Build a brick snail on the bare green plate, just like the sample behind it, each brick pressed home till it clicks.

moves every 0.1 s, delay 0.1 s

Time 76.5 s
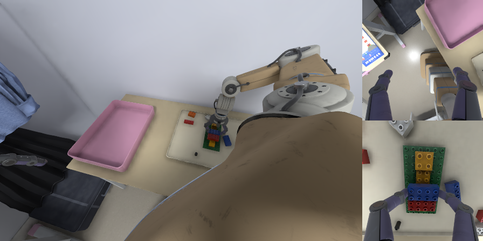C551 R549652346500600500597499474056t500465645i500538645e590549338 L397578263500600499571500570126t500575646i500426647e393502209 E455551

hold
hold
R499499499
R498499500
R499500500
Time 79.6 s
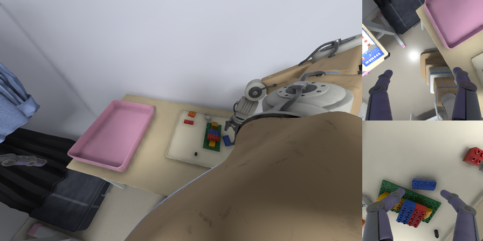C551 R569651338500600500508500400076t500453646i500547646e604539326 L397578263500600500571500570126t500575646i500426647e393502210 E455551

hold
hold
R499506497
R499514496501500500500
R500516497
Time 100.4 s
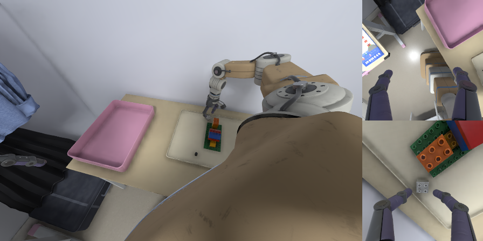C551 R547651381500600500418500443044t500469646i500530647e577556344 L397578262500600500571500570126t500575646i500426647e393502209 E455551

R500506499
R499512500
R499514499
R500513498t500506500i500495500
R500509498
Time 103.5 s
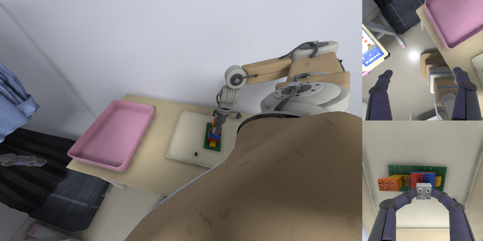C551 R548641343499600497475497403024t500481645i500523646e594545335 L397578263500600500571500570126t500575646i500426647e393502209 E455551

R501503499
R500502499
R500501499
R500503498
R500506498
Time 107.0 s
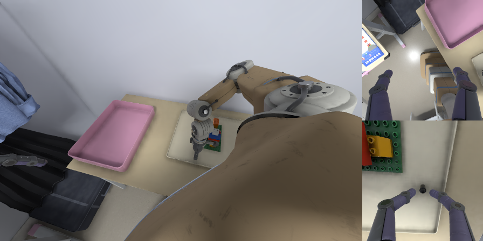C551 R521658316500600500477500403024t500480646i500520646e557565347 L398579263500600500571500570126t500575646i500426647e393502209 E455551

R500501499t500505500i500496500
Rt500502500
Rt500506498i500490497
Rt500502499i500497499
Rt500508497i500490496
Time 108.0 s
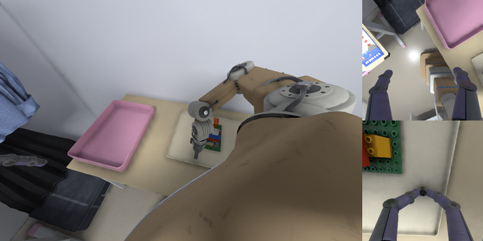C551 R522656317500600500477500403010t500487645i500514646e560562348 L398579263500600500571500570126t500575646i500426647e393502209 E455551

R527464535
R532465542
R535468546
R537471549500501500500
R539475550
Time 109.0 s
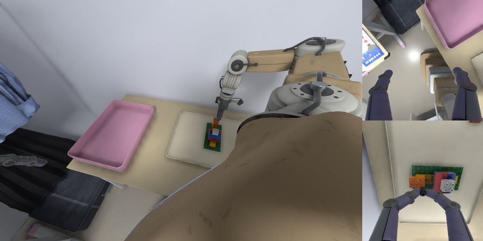C551 R555636362500600499475499403010t500487645i500513646e594543335 L397579263500600500571500570126t500575646i500426647e393503209 E455551

R502511501501500500500
R500505498
hold
hold
hold
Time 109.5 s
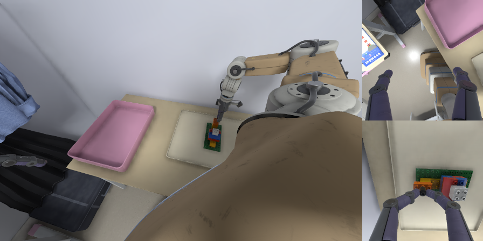C551 R556640363500600500475499403010t500487645i500513646e594544336 L397579262500600500571500570126t500575646i500426647e393503209 E455551

R500500499
R500503499499500500500
R500504499
R500504499
R500503499
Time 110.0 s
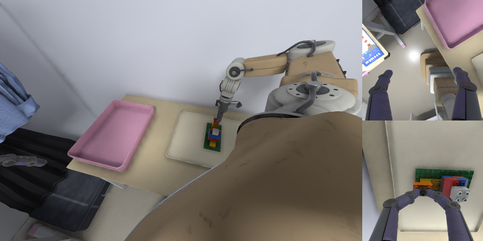C551 R556642363499600499475498403010t500487645i500513646e593545336 L397579262500600500571500570126t500575646i500426647e393503209 E455551

R501502498
hold
hold
R501499498
R501498497
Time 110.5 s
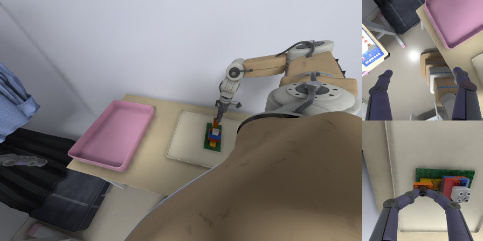C551 R556642364499600499475498403009t500487645i500513645e593545337 L397579263500600500571500570126t500575646i500426647e393503210 E455551

hold
R501499497
hold
R501500498
R500501498
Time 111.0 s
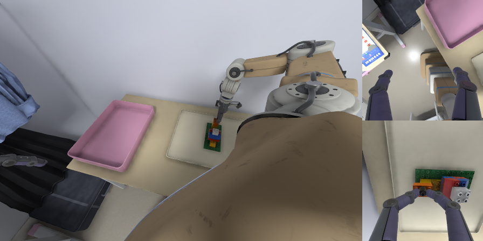C551 R556643363500600499475499403010t500487645i500513645e593545336 L397579262500600500571500570126t500575646i500426647e393503209 E455551

R500501498
R500501498
hold
hold
hold
R500502498
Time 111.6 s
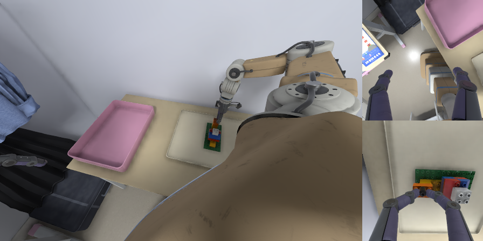C551 R556643363500600499475499403010t500487645i500513645e593545337 L397579262500600500571500570126t500575646i500426647e393503209 E455551

R500505498
hold
hold
hold
R500501498t500507497i500490496
R500498498t500499500i500499500
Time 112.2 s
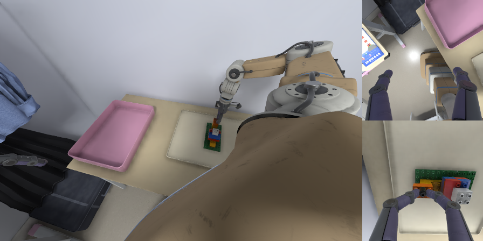C551 R556644363500600499475499403009t500487645i500513645e593545337 L397579263500600500571500570126t500575646i500426647e393503210 E455551

R500498498t500498500i500502500
R500496498t500496500i500504500
R502489497t500493500i500507500
R506482493t500493500i500507501
R518482479i500505501
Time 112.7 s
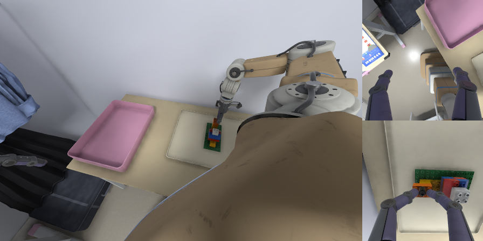C551 R557641362500600499475499403021t500480645i500518645e595543335 L397579262500600500571500570126t500575646i500426647e393502209 E455551

R531486465e531491470 Le501501502
R540493456
R543500452500499500500
R545504451
R546506451e526487448
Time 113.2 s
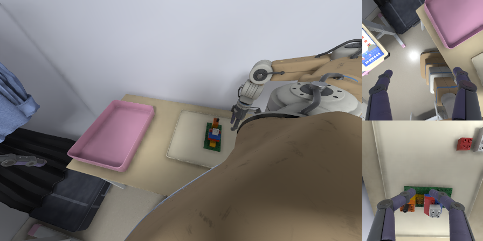C551 R575637342500600499476499403028t500477645i500522646e612536313 L397578263500600500571500570126t500575646i500426647e393502210 E455551

R546508451e522489445
R545509450e516490446
R546511451501499500500e511491445
R544513452e505490454
R543514453e500485472
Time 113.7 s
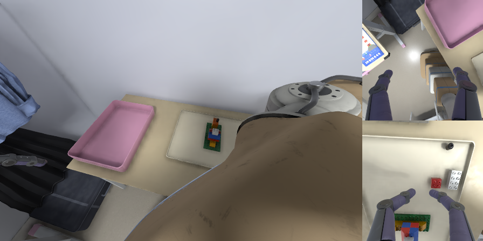C551 R600643316499600500477500403028t500477645i500522646e620530284 L397579263500600500571500570126t500575646i500426647e392503210 E455551

R540514456e498486486
R533513465e499494492
R522510477
R510506488
hold
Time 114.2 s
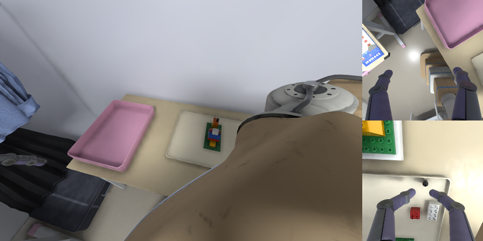C551 R616650298499600500477500403028t500477645i500522646e620528278 L397578263500600500571500570126t500575646i500426647e393503210 E455551

R500498499500500499500
hold
hold
R499506498
R498514497
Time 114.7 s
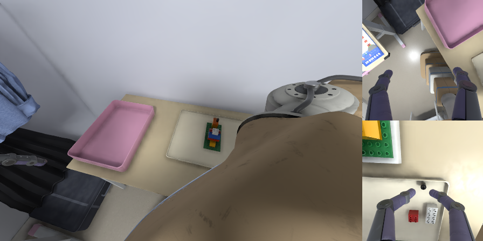C551 R617651298500600500477500403028t500477645i500522646e620529278 L397578263500600500571500570126t500575646i500426647e393503210 E455551

R499516498e502521494
R500513499t500505500i500496500e502521486
R499509499t500510500e501516488
R499505499t500506500i500496500e500511493
Rt500504500i500496500e500504498
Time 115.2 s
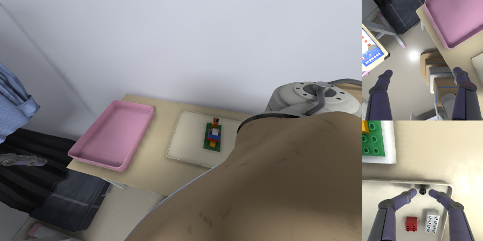C551 R616659297500600500477500403019t500483646i500519646e620538274 L397579263500600500571500570126t500575646i500426647e392503210 E455551

Rt500502500i500496500
Ri500496500
Rt500503499i500495498
Rt500508497i500488495
Rt500514494i500481491
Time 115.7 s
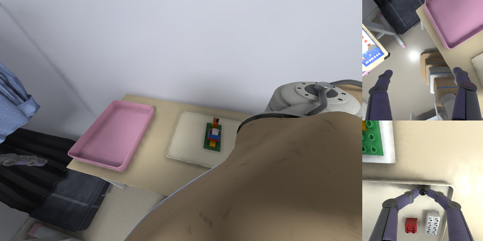C551 R616659297500600500477500403012t500486646i500515646e620538274 L397579263500600500571500570126t500575646i500426647e392503210 E455551

R499498499t500514494i500481491
R495492504i500480491
R489485511
R477481522t500513494
R466480533i500481492
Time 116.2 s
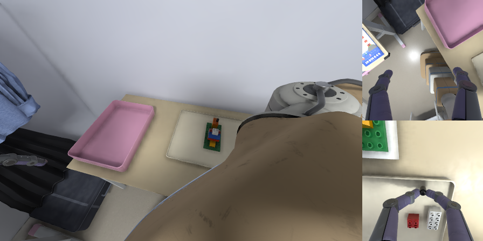C551 R612655301500600500477500403009t500487645i500514645e620534278 L397579263500600500571500570126t500575646i500426647e392503210 E455551

R459481541e497499540
R455481545499501501500e494502547
R454481546e491504549
R455482545e486507551
R454483545e482510551
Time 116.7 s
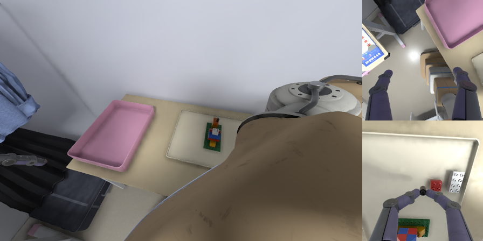C551 R590645324500600499476499403009t500487645i500514645e617535302 L397578263500600500571500570126t500575646i500426647e393503210 E455551

R453483545e478513550
R453484546499501500500
R455485545
R455486545
R456488544
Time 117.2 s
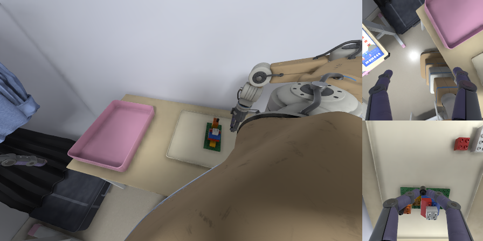C551 R565637350500600498476498403009t500487645i500514645e602541328 L397578263500600500571500570126t500575646i500426647e393502209 E455551

R464493535500500500500
R474498524
R486502513
R496505504
R501504499
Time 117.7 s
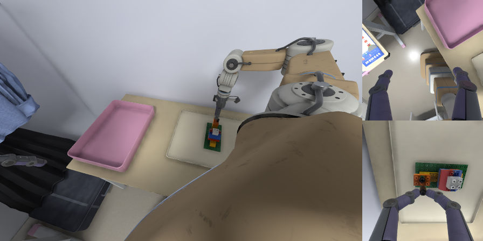C551 R551636364500600497476497403009t500487645i500514645e590544338 L397578262500600500571500570126t500575646i500426647e393502209 E455551

hold
hold
hold
R501502498
R502506498
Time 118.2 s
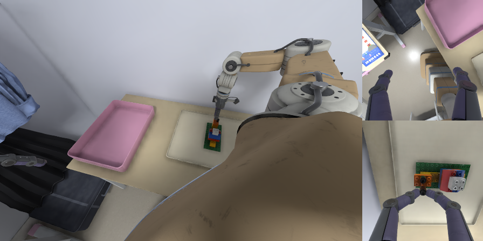C551 R551637364500600497475497403009t500487645i500514645e590544338 L397578262500600500571500570126t500575646i500426647e393502209 E455551

R502508499
R502508498
R501506498
R500504499
R500503499
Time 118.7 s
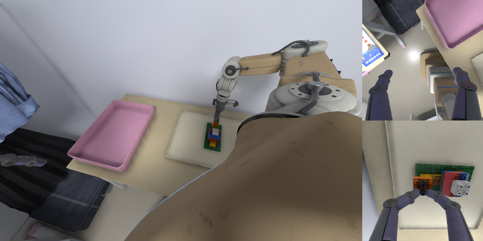C551 R552642364500600497476497403009t500487645i500514645e590545339 L397578262500600500571500570126t500575646i500426647e393502209 E455551

R500502498
hold
hold
hold
R501502499
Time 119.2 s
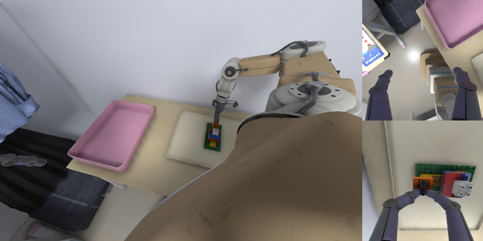C551 R552643364500600498476497403009t500488645i500514645e589545339 L397578263500600500571500570126t500575646i500426647e393502209 E455551

R501504499
R500503498
hold
hold
R501500498t500506498i500490497
R501498498t500499500i500499500
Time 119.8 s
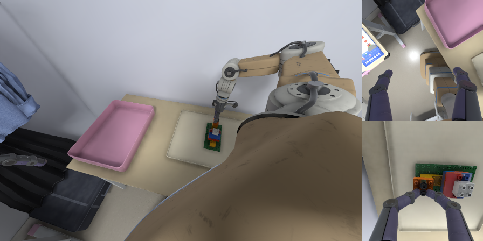C551 R552643365500600498476497403009t500488645i500514645e589546339 L397578263500600500571500570126t500575646i500426647e393502210 E455551

R501498499t500498500i500502500
R500496499t500496500i500504500
R501489500t500493500i500506500
R502481503t500493500i500507500
R505475515501500500500t500495501i500504501
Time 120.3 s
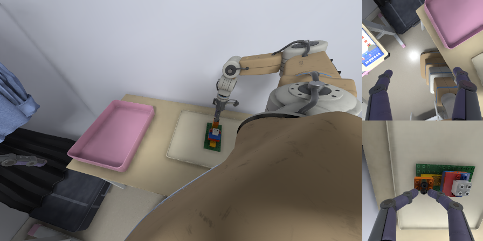C551 R552639365500600498476498403023t500480645i500520646e590545338 L397578262500600500571500570126t500575646i500426647e393502209 E455551

R510472526502500500500t500497501
R510479528
R508488522501500499500
R505494512
hold
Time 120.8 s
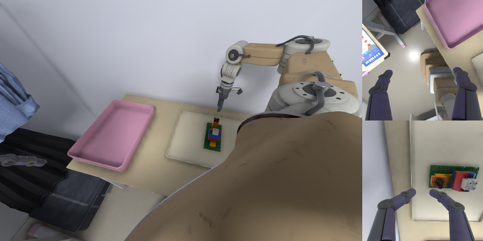C551 R557631377500600499476499403028t500477646i500522647e589543339 L397578262500600500571500570126t500575646i500426647e393502209 E455551

hold
R500498498501500500500
hold
hold
hold
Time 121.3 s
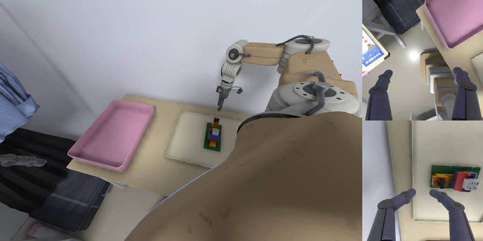C551 R557630378500600500476500403028t500477646i500522647e589543339 L397578262500600500571500570126t500575646i500426647e393502209 E455551

hold
hold
hold
hold
hold
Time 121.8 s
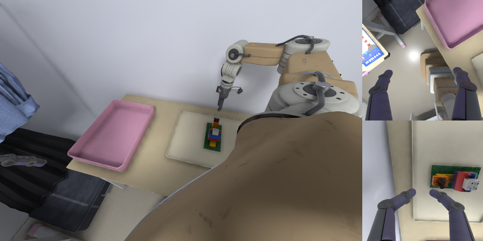C551 R557630378500600500476500403028t500477646i500522647e589543339 L397578262500600500571500570126t500575646i500426647e393502209 E455551

hold
hold
hold
hold
hold
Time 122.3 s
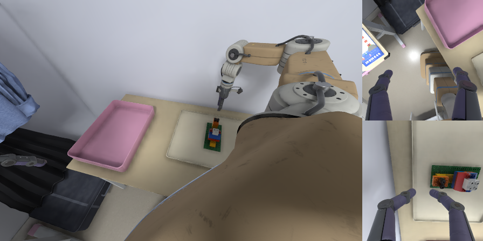C551 R557630378500600500476500403028t500477646i500522647e589543339 L397578262500600500571500570126t500575646i500426647e393502209 E455551

done
